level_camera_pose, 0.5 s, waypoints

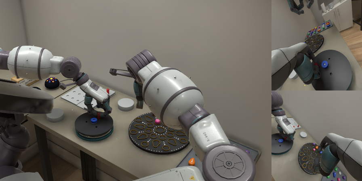R 42 728 1048, 0 100 -1, 26 1 97, 13, tips 24 35 133, 26 82 135, 9 54 93. L -143 908 1202, 6 100 -2, -96 6 26, 0, tips 24 -44 133, 27 -72 135, 9 -56 79. Camera 962, 1 54 84, 100 -2 0
R510682512500600499526501597013t500500500i500500500m500500500 L464727551506600498404506526000t500500500i500500500m500500500

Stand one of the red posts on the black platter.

Rm500501500 L464728551t501496498i501506497
